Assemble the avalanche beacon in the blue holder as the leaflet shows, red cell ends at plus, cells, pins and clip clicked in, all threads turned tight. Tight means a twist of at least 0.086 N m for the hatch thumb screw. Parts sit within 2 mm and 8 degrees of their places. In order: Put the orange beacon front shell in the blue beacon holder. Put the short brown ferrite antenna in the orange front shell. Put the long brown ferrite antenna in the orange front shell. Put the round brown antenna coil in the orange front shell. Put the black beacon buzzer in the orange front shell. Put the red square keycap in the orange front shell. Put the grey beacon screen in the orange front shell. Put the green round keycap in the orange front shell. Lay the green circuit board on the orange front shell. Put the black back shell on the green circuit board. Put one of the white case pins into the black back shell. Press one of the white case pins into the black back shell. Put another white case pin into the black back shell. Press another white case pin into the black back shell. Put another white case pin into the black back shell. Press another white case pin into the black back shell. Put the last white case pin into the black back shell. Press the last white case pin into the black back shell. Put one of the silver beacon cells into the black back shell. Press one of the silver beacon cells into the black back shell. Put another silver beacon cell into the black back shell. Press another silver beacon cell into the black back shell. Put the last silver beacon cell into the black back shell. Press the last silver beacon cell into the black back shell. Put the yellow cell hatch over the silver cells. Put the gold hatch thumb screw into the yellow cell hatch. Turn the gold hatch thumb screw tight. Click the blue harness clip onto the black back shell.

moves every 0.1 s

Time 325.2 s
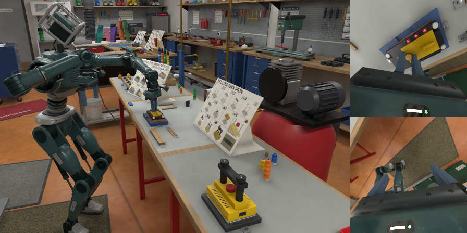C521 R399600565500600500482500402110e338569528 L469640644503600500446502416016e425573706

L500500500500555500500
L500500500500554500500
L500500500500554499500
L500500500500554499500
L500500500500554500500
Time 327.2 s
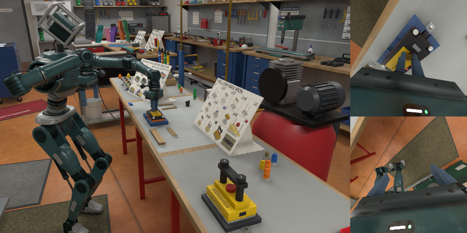C521 R399600565500600500482500402110e338569528 L469640644498600498564503577016e425579706

L500500500500499500510
L500500500500499500508
hold
hold
L500500500499494500500
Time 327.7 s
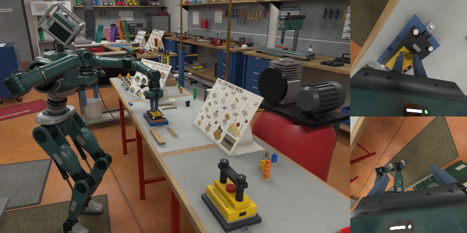C521 R399600565500600500482500402110e338569528 L469640644498600498563503578024e425579706

L500500500500480500500
L500500500500465500500
L500500500500453500500
L501500500500446500500e501495505
L500500500500443500500
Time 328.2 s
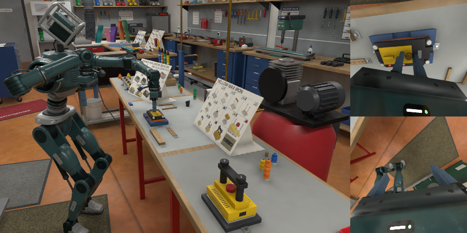C521 R399600565500600500482500402110e338569528 L469640644500600496488504599024e426578707

L500500500500442500500
L500500500500443500500
L500500500500443500500
L500500500499442500500
L500500500499443500500
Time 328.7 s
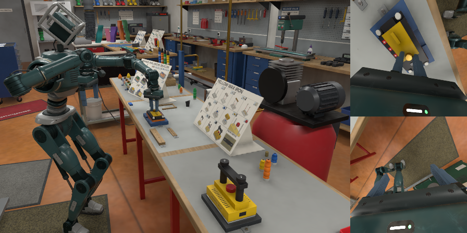C521 R399600565500600500482500402110e338569528 L469640644503600496406504535024e426576708

L500500501500443500500
L500500500500446500500e500494495
L500500500500454500500
L500499500500466500497
L500499500500483500500
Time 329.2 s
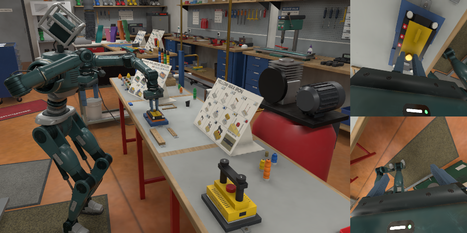C521 R399600565500600500482500402110e338569528 L469639644504600499411503454021e426574707

L499500500500495500497
hold
L500501500500501500497
hold
L500501500500500500497
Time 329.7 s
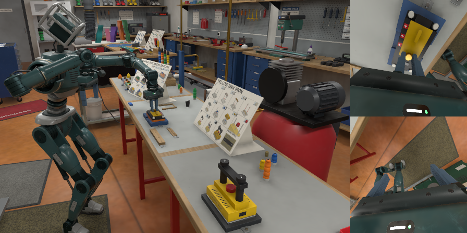C521 R399600565500600500482500402110e338569528 L469639644504600499412503453017e426574707

L500501500500500500497
L500501500500505500497
L500501500500518500497
L500501500500531500500
L500501500500541500500
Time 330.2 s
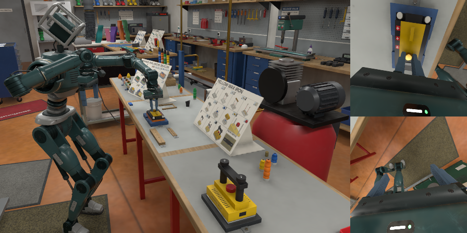C521 R399600565500600500482500402110e338569528 L469639644504600497401504485017e426574708

L500501500500547500500
L501501500501550500497
L501501500501550500500
L501501500500549500500
L501501500499550500500
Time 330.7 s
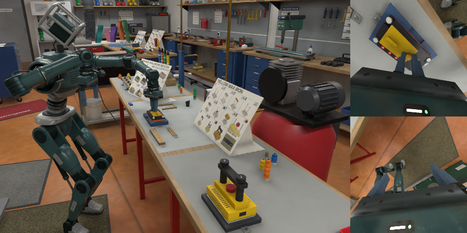C521 R399600565500600500482500402110e338569528 L469639644501600496430504571017e426576708

L501501500500550500500
L501500500500550499500
L500500500500550499500
L500500499500547500500
L500500499500540500500
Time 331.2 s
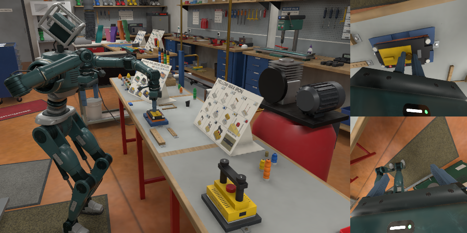C521 R399600565500600500482500402110e338569528 L469640644499600496513504599018e426578707

L500500499500533500500
L500500499500525500500
L500500499499518500500
L500500500499510500500
hold
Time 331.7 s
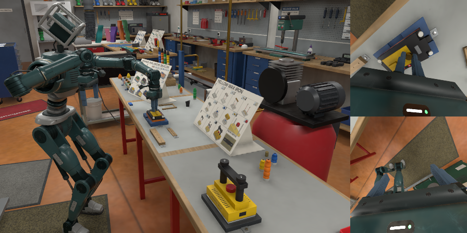C521 R399600565500600500482500402110e338569528 L469640644498600497547504588017e426579707

L500500500500501500500
hold
L500500500500501500497
hold
L500500500500500500500
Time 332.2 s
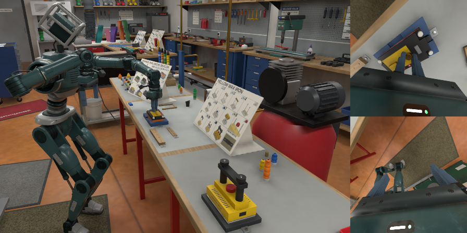C521 R399600565500600500482500402110e338569528 L469640644498600497548504588017e426579706

hold
hold
hold
L500500500500500500507
hold
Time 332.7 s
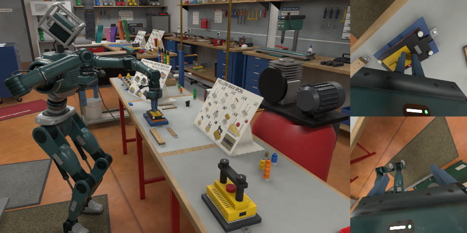C521 R399600565500600500482500402110e338569528 L469640644498600497547504588017e426579706

hold
hold
hold
hold
hold
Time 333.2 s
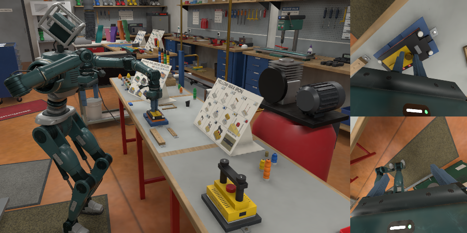C521 R399600565500600500482500402110e338569528 L469640644498600497547504588024e426579706

hold
L500498500
L500491500
L497485506500498500500
L487485519500493500500
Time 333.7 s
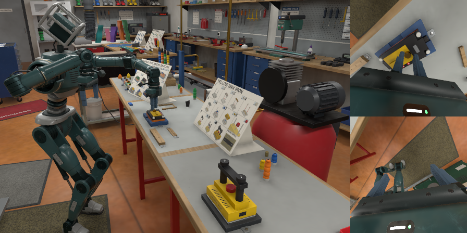C521 R399600565500600500482500402110e338569528 L467635646498600497545504589024e426577708

L478489533501488500540e501484546
L471494544501484500500e497486557
L466498549501482500500
L465500551501482501500
L465500551501482501500
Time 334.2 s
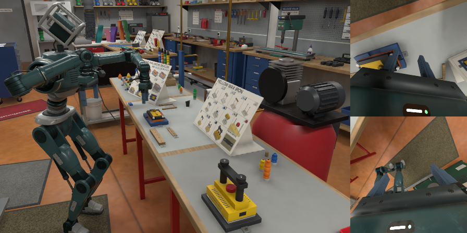C521 R399600565500600500482500402110e338569528 L451633671499600498516502599057e423571738

L465500551501482501500
L465500551501482501500
L465500551501482500500
L465500551501482500500
L466501550501482501500
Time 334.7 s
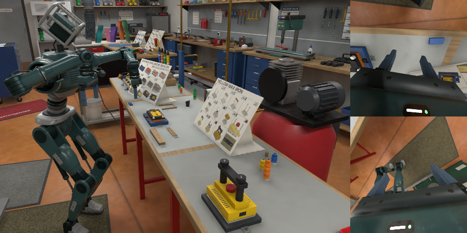C521 R399600565500600500482500402110e338569528 L432633699500600498482502598064e407571767

L467506548501482501500
L470517543501484500500
L477526533501488500500e466508525
L486529519501493501500
L495524507
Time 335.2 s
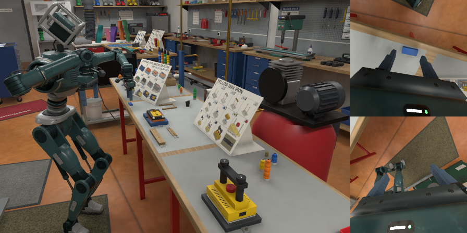C521 R399600565500600500482500402110e338569528 L420644716500600500461500592064e389575783

L498516503
L500507501
hold
hold
L500500500
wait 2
L501502500
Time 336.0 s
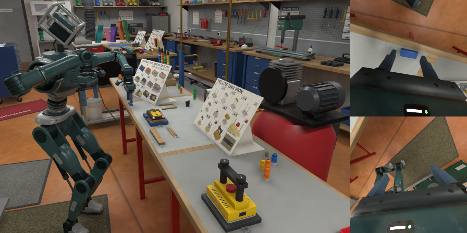C521 R399600565500600500482500402110e338569528 L420648717500600500461500592064e389577783

L501505501500499500500
L501509501
L501512501
L501510501
L500506500
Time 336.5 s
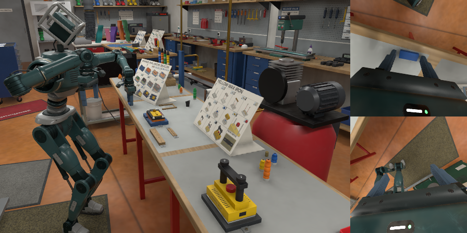C521 R399600565500600500482500402110e338569528 L421652717500600500460500592064e389578783

L500503500
hold
hold
L500500500500500500460
L500500500500500500460
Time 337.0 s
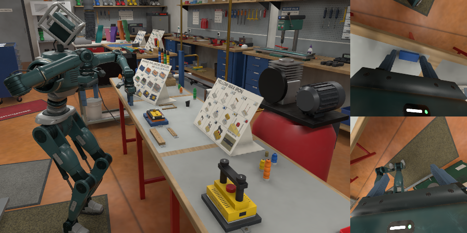C521 R399600565500600500482500402110e338569528 L421653717500600500460500592059e389578783

L500500500500500500460
L500500500500500500460
L500500500500500500490
L500500500500500500490
L500500500500500500490
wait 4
L500493500
L501484499
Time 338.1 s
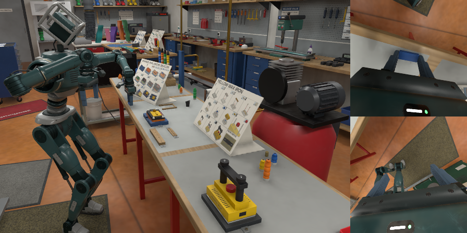C521 R400600565500600500482500402110e338569528 L421652717500600500460500592050e389578783

L504472495500497500500
L508463489500492500500
L516462477501485500500
L523467467501479500500e535484473
L528478459500474500500e539483465
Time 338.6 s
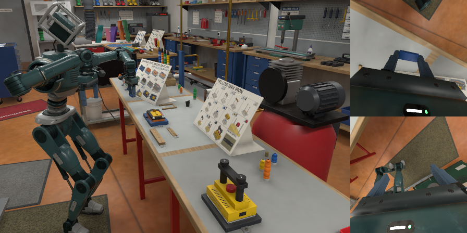C521 R399600565500600500482500402110e338569528 L427634708500600500441500581050e398572777

L532486455500471499500
L533493453500470499500
L533498452499469499500
L533501453499469499500
L534501453500469499500
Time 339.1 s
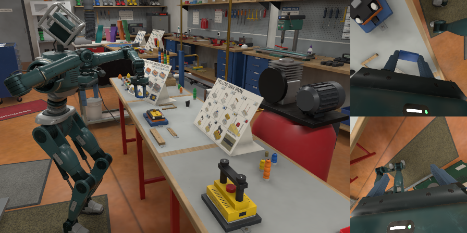C521 R399600565500600500482500402110e338569528 L445629682500600500407500536050e418568751

L533502453500470499500
L532503454500470499500e516501448
L531504456500471499500e512502447
L530506459500473499500e508505448
L523510468500479499500
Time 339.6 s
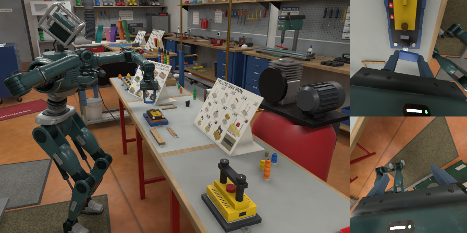C521 R399600565500600500482500402110e338569528 L462631656499600500402499481050e426569722

L516512479500485499500
L509510491500492499500
L504507498
L501504500
hold
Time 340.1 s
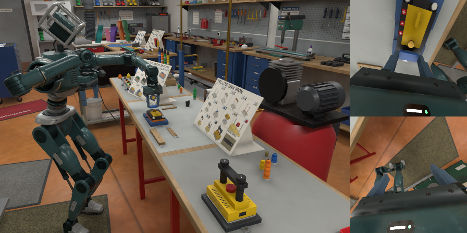C521 R399600565500600500482500402110e338569528 L466635651500600500406500467050e426572713

hold
hold
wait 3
L500502500
L500505500499500499500
L500508500
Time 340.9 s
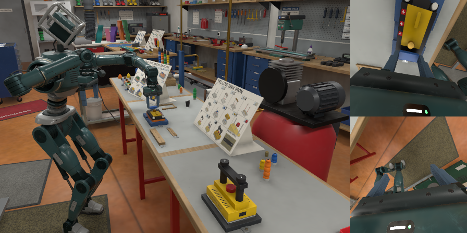C521 R399600565500600500482500402110e338569528 L466637650501600499405500468050e426573714

L500509501
L501508501
L501506500
L500505500
L500505500
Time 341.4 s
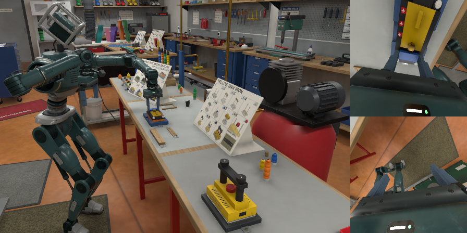C521 R399600565500600500482500402110e338569528 L466640651501600499405500467050e426575714

L500506500
L499509500
L499511500
L499513500
L500512500
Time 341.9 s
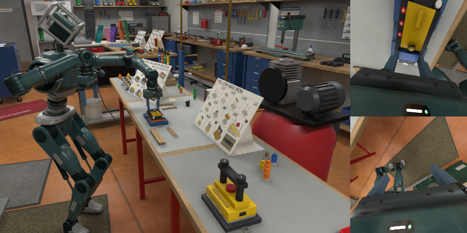C521 R399600566501600500482500402110e338569528 L466640651501600499406500467050e426575714

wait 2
L500510500
L500508500
L500505500
L500502500
L500500500
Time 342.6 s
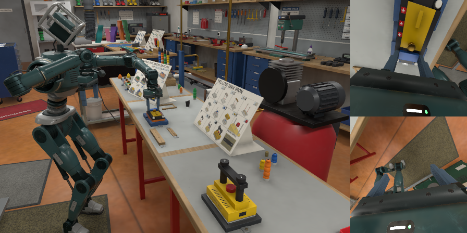C521 R399600565500600500482500402110e338569528 L466640651501600499405500467050e426575714

L500498500
hold
L500498500
hold
hold
L500500500
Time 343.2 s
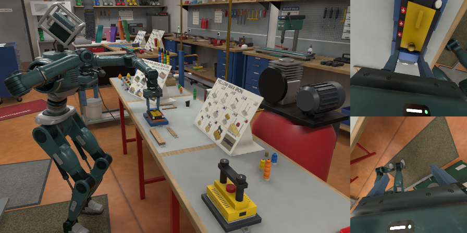C521 R400600565500600500482500402110e338569528 L466640651500600500405500467050e426575714

L500501500500500500510
L500501500500500500507
hold
hold
L500499500
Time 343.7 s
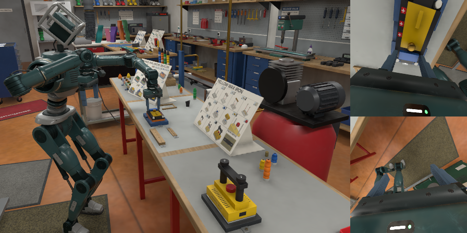C521 R399600565500600500482500402110e338569528 L466640651500600500405500467057e426575714

L500494500
L500486500500500500534
L500477500
L500469500
L496464498
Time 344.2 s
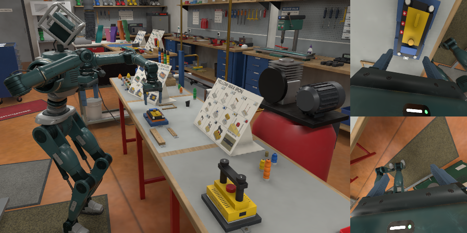C521 R399600565500600500482500402110e338569528 L466628651500600500405500467084e426570715

L491462496
L484465494
L479472493
L481481493
L486490495500500500500
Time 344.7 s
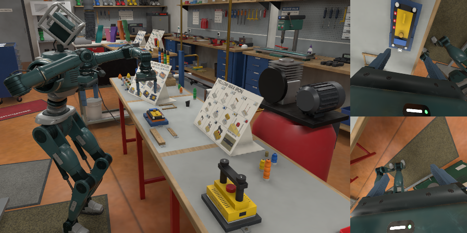C521 R399600565500600500482500402110e338569528 L457613647501600500405501467091e425561716

L492496497
hold
hold
hold
hold
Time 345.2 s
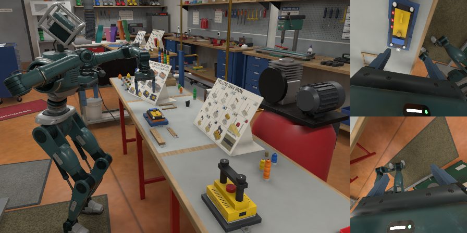C521 R399600565500600500482500402110e338569528 L456612647501600499405500467091e424560716

hold
hold
hold
hold
hold
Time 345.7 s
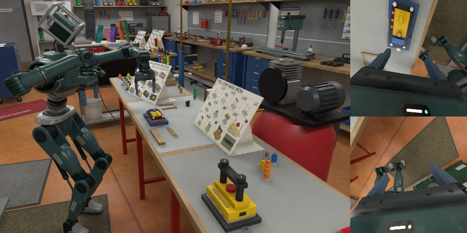C521 R399600565500600500482500402110e338569528 L456613647501600499405500468091e424560716

done
